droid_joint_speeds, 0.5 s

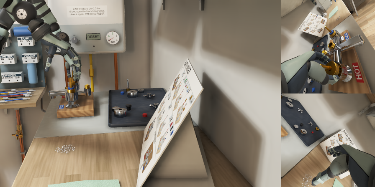R joints 158 51 61 137 73 -9 -8, 402 -209 249, 0 0 -100, 100 0 0, 81, tips 13 -10 103, 18 89 104, 3 90 105, -11 90 102. L joints 154 15 -28 127 -39 -17 -74, 403 249 118, 1 0 -100, -56 83 0, 43, tips 13 -11 105, 20 -67 105, 5 -67 105, -8 -33 54. Torso joints 766. Base. Camera 500 -1258 433, 14 95 -26, 99 -15 -2

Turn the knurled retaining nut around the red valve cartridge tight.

[0.00, 0.00, 0.00, 0.00, 0.00, 0.00, 0.00, 0.00, 0.000, 0.000, 0.000, 0.000, 0.000, 0.000, 0.000, 0.000, 0.000, 0.000, 0.000, 0.000, -0.15, 0.03, 0.04, -0.30, -0.15, -0.50, -0.38, 0.72, 0.001, -0.026, -0.005, -0.002, 0.012, -0.002, 0.000, 0.011, -0.003, 0.000, -0.001, -0.003, 0.000, 0.000, 0.000, 0.000]
